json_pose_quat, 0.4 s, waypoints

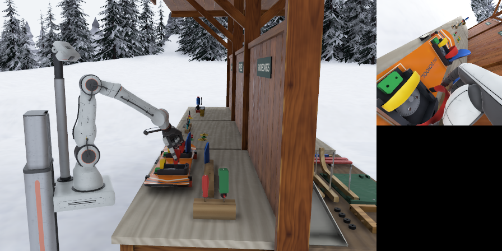R 576 141 156, 35 -15 -93, 36 93 -2, 72, tips 21 4 177, 21 129 178, 9 64 90, -15 61 80, -31 60 72. Base. Camera 46 -1780 677, 30 94 -17, 95 -30 0
{"arm": {"position": [0.576, 0.141, 0.156], "rotation": [0.187, 0.176, 0.965, -0.044], "gripper": 0.072, "thumb": [0.021, 0.004, 0.177], "index": [0.021, 0.129, 0.178], "middle": [0.009, 0.064, 0.090], "ring": [-0.015, 0.061, 0.080], "little": [-0.031, 0.060, 0.072]}, "base": [0.000, 0.000, 0.000]}

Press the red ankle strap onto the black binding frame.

{"arm": {"position": [0.575, 0.140, 0.151], "rotation": [0.190, 0.168, 0.966, -0.048], "gripper": 0.056, "thumb": [0.023, 0.048, 0.173], "index": [0.025, 0.082, 0.173], "ring": [-0.014, 0.060, 0.080], "little": [-0.031, 0.059, 0.072]}}
